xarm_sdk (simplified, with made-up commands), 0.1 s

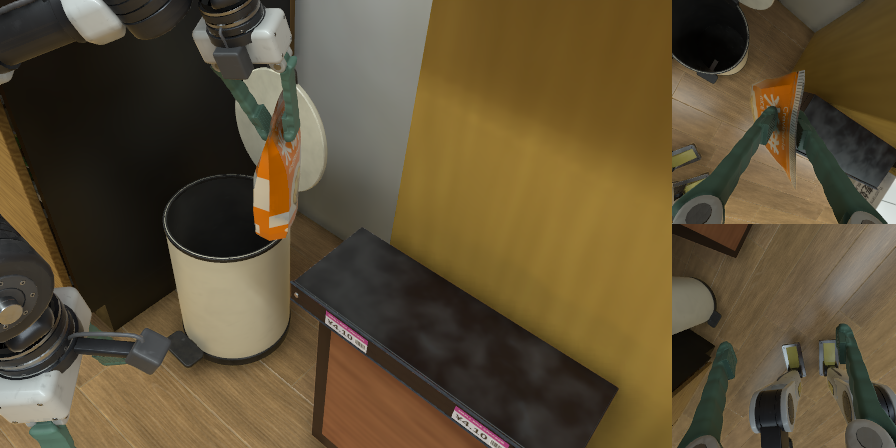R 353 34 593, 10 10 -99, 0 -99 -10, 124. L 527 382 698, 28 13 -95, 90 -37 22, 16. Camera 527 -262 1142, 9 72 -69, 100 -7 6
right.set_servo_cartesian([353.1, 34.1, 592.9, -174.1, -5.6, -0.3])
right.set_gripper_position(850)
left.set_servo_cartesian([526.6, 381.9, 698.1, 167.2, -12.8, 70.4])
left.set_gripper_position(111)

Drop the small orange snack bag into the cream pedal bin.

right.set_servo_cartesian([353.2, 34.1, 592.9, -174.2, -5.6, -0.3])
left.set_servo_cartesian([492.8, 423.4, 683.5, 167.7, -13.0, 77.8])
left.set_gripper_position(100)
